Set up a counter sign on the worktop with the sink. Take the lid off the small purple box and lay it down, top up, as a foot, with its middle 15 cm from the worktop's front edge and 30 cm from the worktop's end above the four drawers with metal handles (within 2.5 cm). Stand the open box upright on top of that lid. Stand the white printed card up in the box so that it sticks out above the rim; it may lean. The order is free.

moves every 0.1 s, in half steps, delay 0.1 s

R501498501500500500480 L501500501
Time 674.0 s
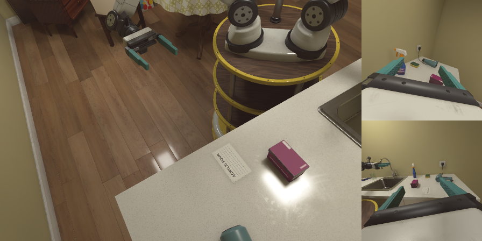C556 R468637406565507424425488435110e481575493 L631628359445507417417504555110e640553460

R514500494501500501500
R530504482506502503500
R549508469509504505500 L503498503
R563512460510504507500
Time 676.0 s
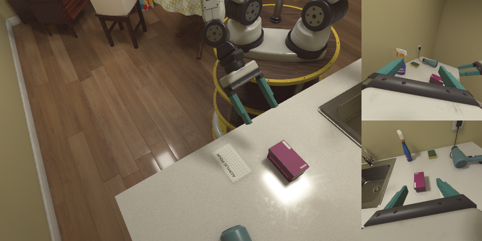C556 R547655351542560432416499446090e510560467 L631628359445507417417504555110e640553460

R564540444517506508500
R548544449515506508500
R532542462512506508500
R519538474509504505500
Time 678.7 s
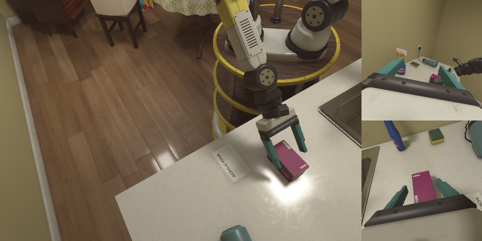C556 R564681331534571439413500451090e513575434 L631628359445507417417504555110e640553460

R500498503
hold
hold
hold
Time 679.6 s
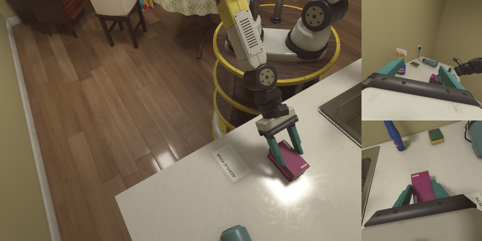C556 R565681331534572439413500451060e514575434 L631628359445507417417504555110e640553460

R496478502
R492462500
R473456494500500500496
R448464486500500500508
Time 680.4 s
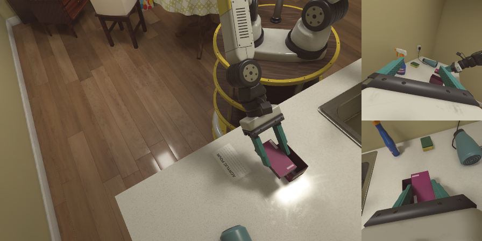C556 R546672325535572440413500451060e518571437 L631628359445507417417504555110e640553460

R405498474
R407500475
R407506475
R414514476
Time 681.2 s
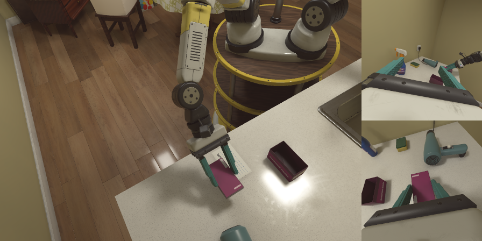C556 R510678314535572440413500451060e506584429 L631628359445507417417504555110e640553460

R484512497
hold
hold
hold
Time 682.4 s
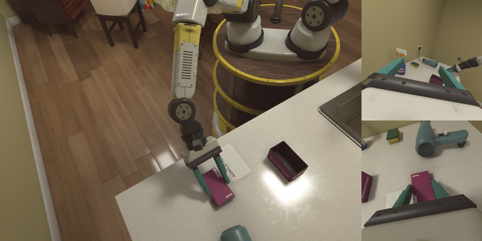C556 R507691313534572439413500451060e500591425 L631628359445507417417504555110e640553460

R500502503
hold
hold
R500498503500500500526
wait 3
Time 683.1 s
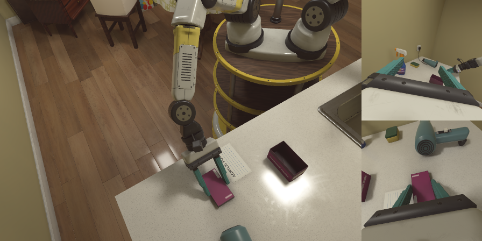C556 R507692314534572439413500451060e500591425 L631628359445507417417504555110e640553460

hold
hold
R500496503
R499478504
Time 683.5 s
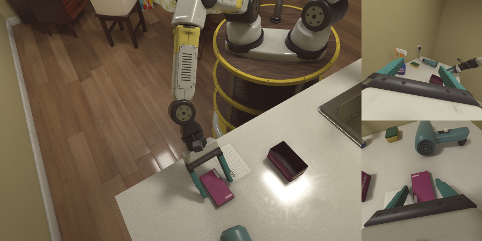C556 R507692314534572439413500451086e500591425 L631628359445507417417504555110e640553460

R496458510
R492438515
R492424517
R501412523
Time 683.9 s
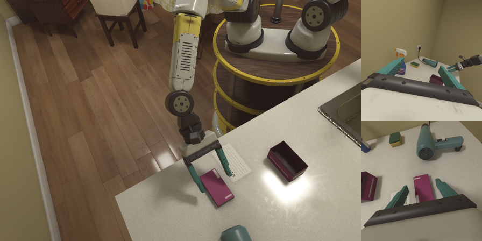C556 R506679316534572439413500451086e503584430 L631628359445507417417504555110e640553460

R516410528
R544434532
R575464536
R591486537
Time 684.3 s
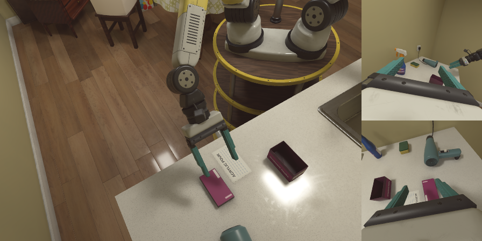C556 R515665323534572439413500451086e510573439 L631628359445507417417504555110e640553460

R597494536
R599500536
R598500538
R597502536
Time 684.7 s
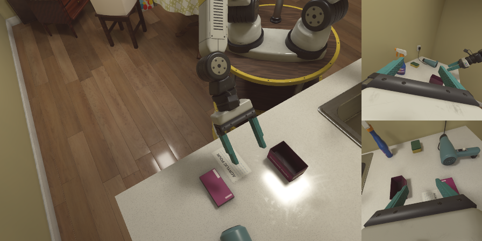C556 R536665330534572439413500451086e517566445 L631628359445507417417504555110e640553460

R592506535
R582510531
R572510528
R556510521
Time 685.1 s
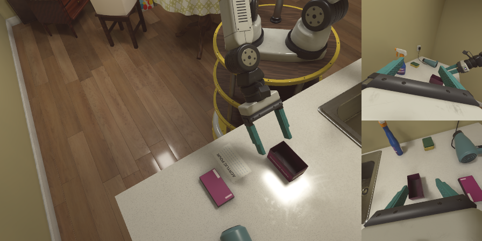C556 R555667337534572439413500451086e522564447 L631628359445507417417504555110e640553460

R541510518
R522508512
hold
hold
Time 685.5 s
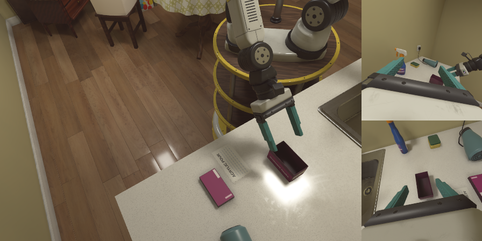C556 R560669339534572439413500451086e522564447 L631628359445507417417504555110e640553460

hold
R504512496
R508528488
R510540482
R510546480
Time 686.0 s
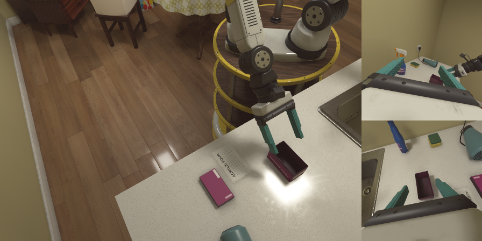C556 R562673337534572439413500451086e518568442 L631628359445507417417504555110e640553460

R512544481
R512540484
R509530487
R507522490
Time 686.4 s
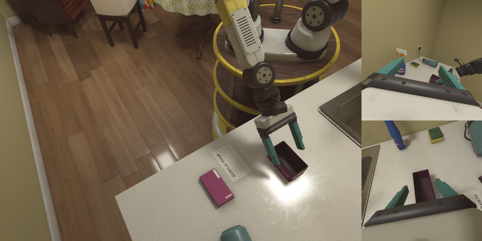C556 R564683332534572440413500451086e510577433 L631628359445507417417504555110e640553460

R504510496
hold
hold
hold
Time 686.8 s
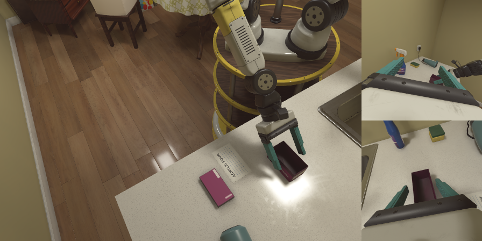C556 R565685331534572439413500451086e509579432 L631628359445507417417504555110e640553460

R500500503500500500473
hold
hold
hold
hold
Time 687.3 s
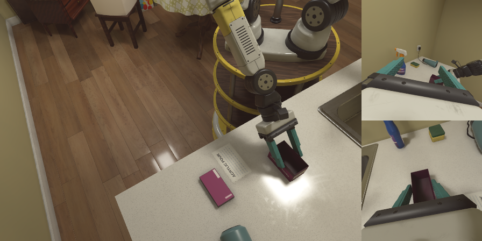C556 R565685331534572439413500451059e509579432 L631628359445507417417504555110e640553460

hold
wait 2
R497498503499500499496
hold
R500490503
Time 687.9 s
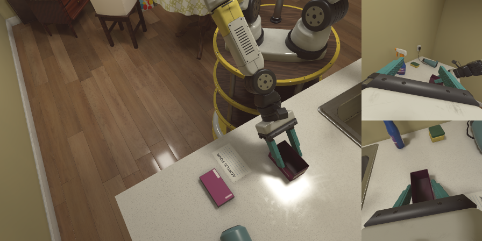C556 R565685331535571439413500451059e507580432 L631628359445507417417504555110e640553460

R501470501
R494450500
R483432498
R458436489
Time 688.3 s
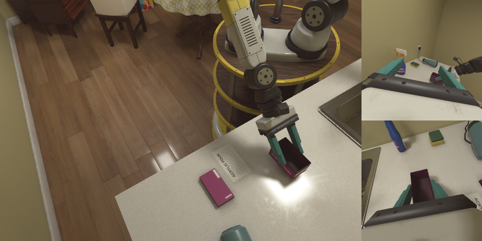C556 R563675331535571439413501451056e520570437 L631628359445507417417504555110e640553460

R428458481
R405484476
R398494472
R399498471
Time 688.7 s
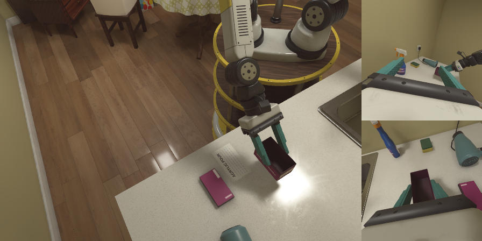C556 R545670325535571439413500451056e522569438 L631628359445507417417504555110e640553460

R401500472
R401498475
R401500475
R408502473499502501500
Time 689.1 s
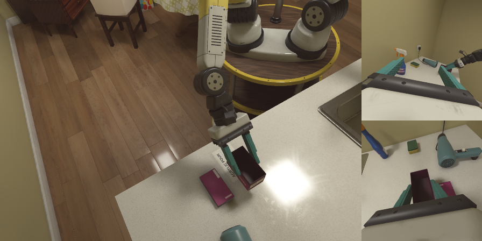C556 R523670319535571439413501451056e515575434 L631628359445507417417504555110e640553460

R421508477
R436512485
R451516488
R469512493
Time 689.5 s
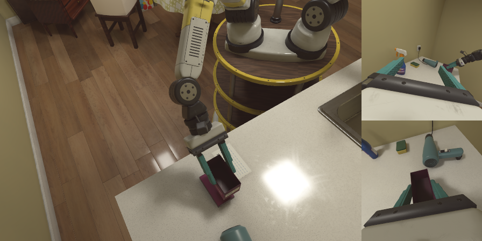C556 R508673314534571439413500451056e510581429 L631628359445507417417504555110e640553460

hold
R499498501
hold
hold
R501512501
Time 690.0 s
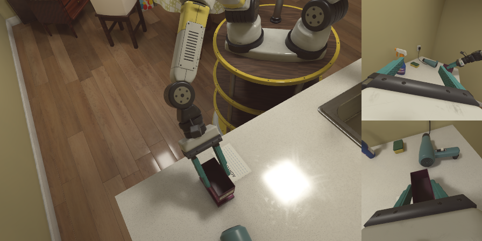C556 R507673314534571439413500451056e509582429 L631628359445507417417504555110e640553460

R501524501
R500528500
R501524501
R500518503
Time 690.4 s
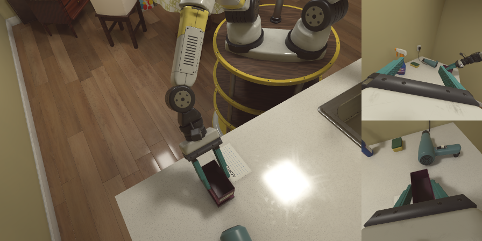C556 R507679313534571439413500451056e507584427 L631628359445507417417504555110e640553460

R500512503
hold
hold
hold
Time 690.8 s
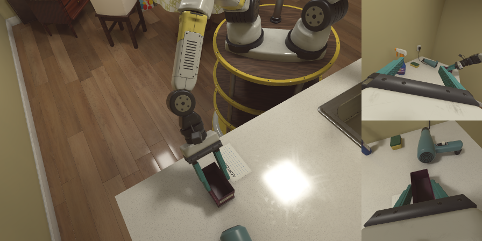C556 R507681313534571439413500451056e507585426 L631628359445507417417504555110e640553460

R500500503500498500540
hold
hold
R499498501
hold
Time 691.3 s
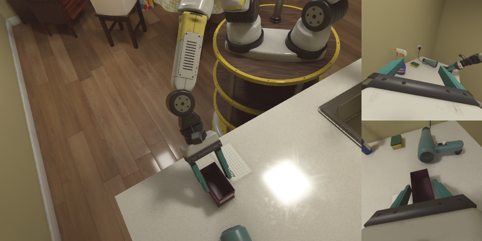C556 R507681313534571439413500451090e507585426 L631628359445507417417504555110e640553460

hold
R499490504
R496472510
R494452519
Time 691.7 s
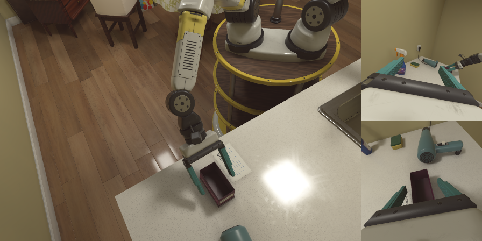C556 R507680314535571439413500451096e507584427 L631628359445507417417504555110e640553460

R491436524
R496436540
R507446563503500500500
R518464581
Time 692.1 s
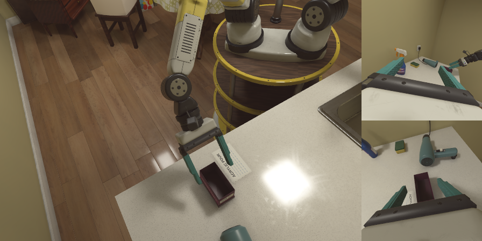C556 R506667321534571439413500451096e510574437 L631628359445507417417504555110e640553460

R527488589501500501500
R530518586
R528542577503500500500
R520558561
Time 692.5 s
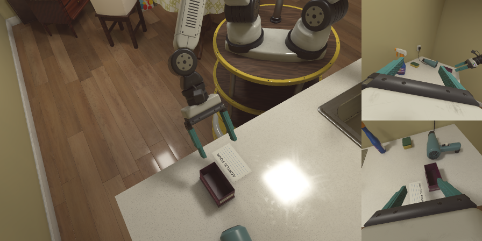C556 R511667339533572439413500451096e511566449 L631628359445507417417504555110e640553460

R515562543
R511556529
R507544519501500501500
R504530514
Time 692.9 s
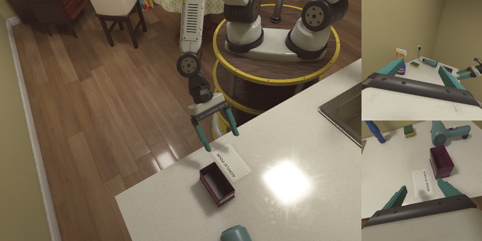C556 R514680347533573440413500451096e507568449 L631628359445507417417504555110e640553460

hold
hold
hold
hold
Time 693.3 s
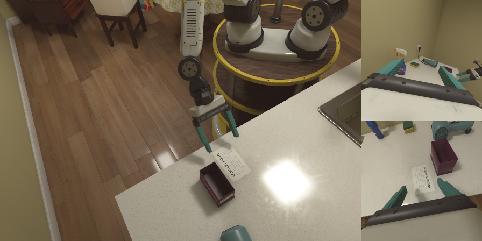C556 R514683348533573440413500451096e506569449 L631628359445507417417504555110e640553460

R504512493500498500490
R508526485
R510534482
R510532482e476528476
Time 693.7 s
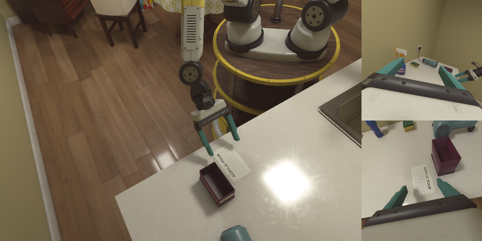C556 R516687345534573441413500451086e504572444 L631628359445507417417504555110e640553460

R511528485e478526480
R507522490e486520482
R504510496e494510489
Re498504496
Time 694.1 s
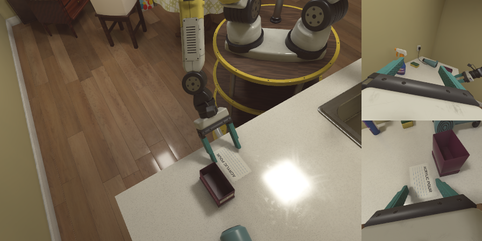C556 R517693343534573441413500451086e501576441 L631628359445507417417504555110e640553460

R500498503
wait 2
R500502503
R499506501
R499506501
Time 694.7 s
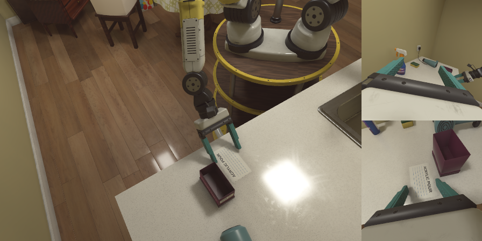C556 R517693343534573441413500451086e501577441 L631628359445507417417504555110e640553460

R500498503
hold
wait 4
R500500500500500500493
hold
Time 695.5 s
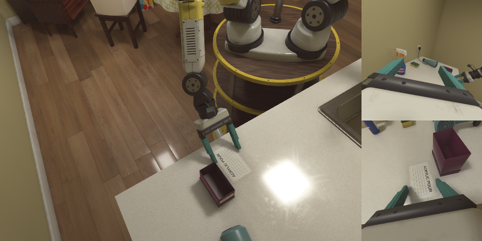C556 R517693343534573441413500451086e501577441 L631628359445507417417504555110e640553460

hold
hold
hold
hold
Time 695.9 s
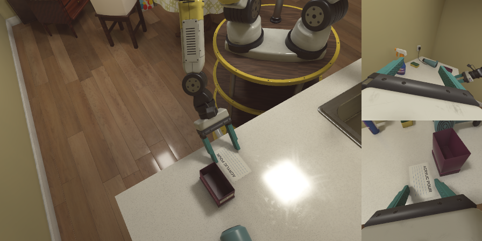C556 R517693343534573441413500451079e501577441 L631628359445507417417504555110e640553460

R501498501500500500496
hold
R500494503499500501497
R499476501496498504500
